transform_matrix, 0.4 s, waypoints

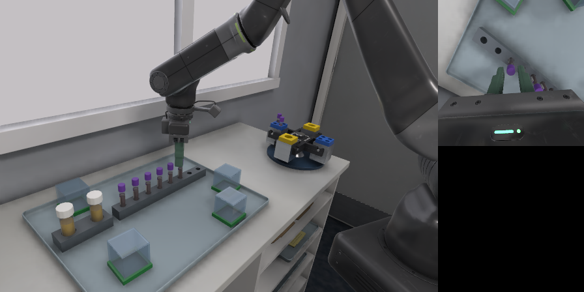R 513 354 907, 0 0 -100, -93 36 0, 25. Base. Camera -130 561 1264, 81 -41 -42, -41 -91 8
matrix: -0.358 -0.934 0.001 0.513 -0.934 0.358 -0.004 0.354 0.004 -0.002 -1.000 0.907; gripper: 0.025
base: 0.000 0.000 0.000

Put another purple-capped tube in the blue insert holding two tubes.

matrix: -0.358 -0.934 0.001 0.514 -0.934 0.358 -0.004 0.354 0.003 -0.002 -1.000 0.904; gripper: 0.020
